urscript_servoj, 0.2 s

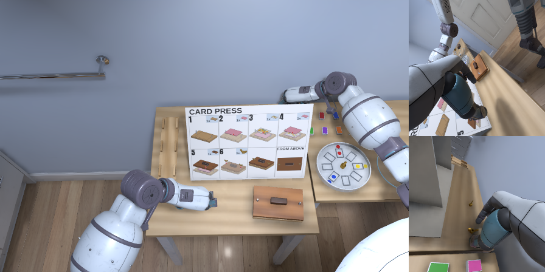R joints 47 31 -29 68 74 -64 -52, 782 -250 826, 3 11 -99, 56 82 10, 21, tips 21 29 153, 22 87 155, 9 54 93. L joints 20 54 -19 128 85 -73 -72, 451 189 977, 33 -13 -94, 31 95 -2, 48, tips 21 -11 153, 22 -105 155, 9 -54 93. Torso joints 554. Base. Camera 86 199 1991, 50 -7 -87, -21 -98 -4
servoj([0.8133, 0.5348, -0.5000, 1.1799, 1.2930, -1.1226, -0.9064]) # right
rq_move(209) # right
set_thumb([0.021, 0.029, 0.153]) # right
set_index([0.022, 0.087, 0.155]) # right
set_middle([0.009, 0.054, 0.093]) # right
servoj([0.3406, 0.9364, -0.3252, 2.2423, 1.4797, -1.2828, -1.2593]) # left
rq_move(152) # left
set_thumb([0.021, -0.011, 0.153]) # left
set_index([0.022, -0.105, 0.155]) # left
set_middle([0.009, -0.054, 0.093]) # left
set_torso([0.554])
set_base([0.000, 0.000, 0.0000])

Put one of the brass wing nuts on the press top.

servoj([0.8225, 0.5303, -0.5020, 1.1639, 1.3026, -1.1329, -0.9303]) # right
rq_move(212) # right
set_thumb([0.021, 0.031, 0.153]) # right
set_index([0.022, 0.086, 0.155]) # right
set_middle([0.009, 0.054, 0.092]) # right
set_thumb([0.021, -0.010, 0.153]) # left
set_middle([0.009, -0.054, 0.092]) # left
set_base([0.000, 0.000, 0.0001])
